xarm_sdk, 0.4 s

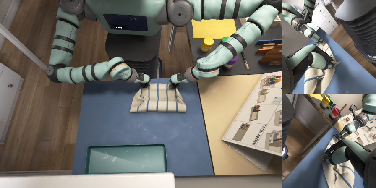R 380 101 786, 0 1 -100, -13 99 1, 0, tips 13 31 105, 17 47 105, 3 40 106. L 367 250 786, 0 -1 -100, -13 99 -1, 0, tips 12 -30 106, 18 -40 105, 3 -39 106. Base. Camera 719 161 1471, -39 -9 -92, -12 99 -4
right.set_servo_cartesian([379.9, 101.4, 785.8, 179.4, -0.2, -172.5])
right.set_gripper_position(0)
right.move_thumb(12.9, 31.2, 104.6)
right.move_index(17.4, 47.1, 105.0)
right.move_middle(3.1, 39.8, 106.2)
left.set_servo_cartesian([367.1, 249.9, 786.1, -179.3, 0.1, -172.3])
left.set_gripper_position(0)
left.move_thumb(12.1, -30.2, 105.8)
left.move_index(18.1, -40.4, 105.0)
left.move_middle(3.1, -39.4, 106.2)
base.move(0.0, 0.0, 0.0)

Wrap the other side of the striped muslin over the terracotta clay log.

right.set_servo_cartesian([390.3, 102.9, 802.9, 179.5, -0.1, -172.5])
right.move_thumb(13.0, 39.5, 104.7)
right.move_index(17.4, 40.3, 105.0)
right.move_middle(3.3, 38.8, 105.4)
left.set_servo_cartesian([378.0, 251.3, 803.1, -179.3, 0.1, -172.3])
left.set_gripper_position(4)
left.move_thumb(14.1, -51.6, 97.7)
left.move_index(16.0, -27.6, 99.0)
left.move_middle(4.1, -32.3, 102.0)
